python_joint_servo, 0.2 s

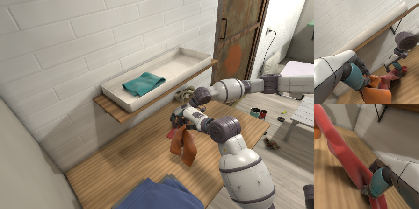R joints 92 35 -63 80 51 -53 28, 939 -141 24, 8 12 -99, 96 26 11, 22, tips 23 38 153, 30 81 154, 6 80 154. L joints 78 27 -30 109 39 -67 12, 844 56 239, 41 -22 -89, -75 47 -46, 0, tips 22 -51 151, 31 -70 154, 6 -72 155. Torso joints 373. Base. Camera 689 638 844, 36 -71 -61, -92 -37 -11
right.servo_j([1.612, 0.618, -1.095, 1.392, 0.897, -0.920, 0.492])
right.gripper.move(0.022)
right.move_thumb(0.023, 0.038, 0.153)
right.move_index(0.030, 0.081, 0.154)
right.move_middle(0.006, 0.080, 0.154)
left.servo_j([1.354, 0.476, -0.520, 1.895, 0.681, -1.171, 0.209])
left.gripper.move(0.000)
left.move_thumb(0.022, -0.051, 0.151)
left.move_index(0.031, -0.070, 0.154)
left.move_middle(0.006, -0.072, 0.155)
torso.move(0.373)
base.move(0.000, 0.000, 0.000)

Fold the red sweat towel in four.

right.servo_j([1.606, 0.618, -1.097, 1.389, 0.890, -0.911, 0.491])
right.gripper.move(0.025)
right.move_thumb(0.021, 0.036, 0.153)
left.servo_j([1.356, 0.476, -0.519, 1.894, 0.683, -1.172, 0.208])
left.move_thumb(0.025, -0.077, 0.139)
left.move_index(0.029, -0.049, 0.145)
left.move_middle(0.007, -0.060, 0.149)
